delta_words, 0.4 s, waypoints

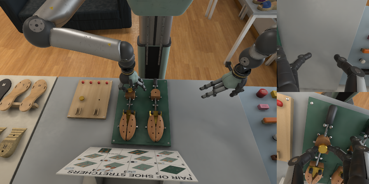R -63 712 509, 0 100 0, 96 0 27, 22, tips 0 -21 144, 23 80 145, 0 19 146, -23 78 145. L 390 638 420, 0 100 0, 100 0 -3, 62, tips 0 41 145, 23 -102 129, 0 -39 146, -23 -102 129. Base. Camera 775, -2 82 57, 100 2 0

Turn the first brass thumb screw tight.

R up 1 cw 51 close 15t500512496i500500500m500481493r500499500 L right 0 tipaway 0 open 1t500500500i500500500m500500500r500500500 B500500500
